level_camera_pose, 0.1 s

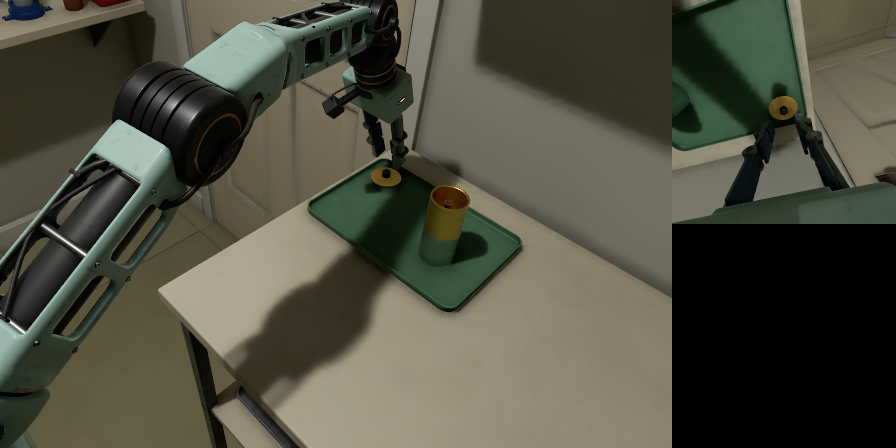R 124 551 774, 24 94 24, -71 0 71, 37. Base. Camera 629, 4 69 72, 100 -5 0
R531638444524594524429500571037 B500500500

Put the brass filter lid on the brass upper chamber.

R531645444524594524429500570037
